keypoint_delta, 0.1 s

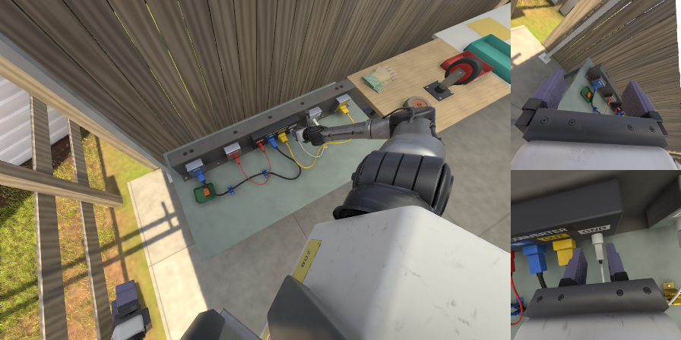R 231 797 536, -31 73 61, 89 0 45, 34. L -361 557 -151, -52 24 82, 50 -70 52, 94. Base. Head -57 69. Camera 897, 0 93 36, 100 0 0

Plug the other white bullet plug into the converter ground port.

R497481464463500480534500517 L500500500 B500500500 E501500
